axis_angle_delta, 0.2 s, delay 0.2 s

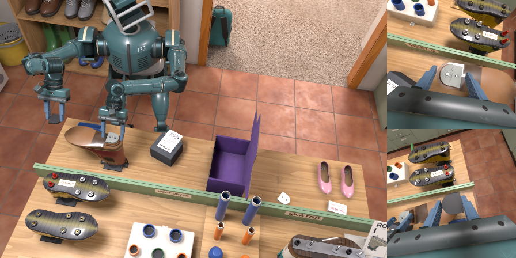R 582 -244 334, 54 -7 -84, -15 -99 -1, 46. L 603 -26 239, 54 -9 -84, -16 -99 0, 68. Base. Camera 1430 242 1456, -58 5 -81, 1 100 5

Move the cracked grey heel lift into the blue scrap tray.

right position: 0.0 0.0 0.0; gripper: 3.7
left position: -0.1 0.0 -0.4; gripper: 2.8
base: 0.0 0.0 0.0
